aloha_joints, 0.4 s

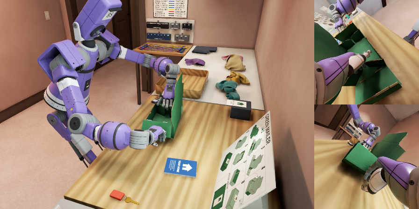R joints 62 30 -12 64 93 -88 -87, 551 -202 39, 12 41 -90, 7 90 42, 15, tips 15 32 124, 21 62 125, 4 60 124, -12 63 122. L joints 85 42 -61 94 82 -78 -42, 500 145 60, 0 23 -97, -8 97 23, 0, tips 64 -96 80, 23 -80 105, 5 -84 111, -14 -78 106. Torso joints 412. Base. Camera 843 -1032 701, -29 84 -46, 94 33 -1
[1.479, 0.740, -1.067, 1.645, 1.426, -1.368, -0.735, 0.00, 0.064, -0.096, 0.080, 0.023, -0.080, 0.105, 0.005, -0.084, 0.111, -0.014, -0.078, 0.106, 1.087, 0.529, -0.212, 1.114, 1.631, -1.532, -1.520, 0.15, 0.015, 0.032, 0.124, 0.021, 0.062, 0.125, 0.004, 0.060, 0.124, -0.012, 0.063, 0.122, 0.412, 0.000, 0.000, 0.000]

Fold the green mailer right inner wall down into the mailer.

[1.481, 0.729, -1.084, 1.625, 1.409, -1.383, -0.729, 0.00, 0.064, -0.096, 0.080, 0.023, -0.081, 0.106, 0.005, -0.084, 0.111, -0.013, -0.078, 0.107, 1.111, 0.427, -0.125, 0.963, 1.820, -1.631, -1.624, 0.18, 0.015, 0.031, 0.124, 0.021, 0.062, 0.125, 0.004, 0.064, 0.126, -0.012, 0.063, 0.122, 0.412, 0.000, 0.000, 0.000]
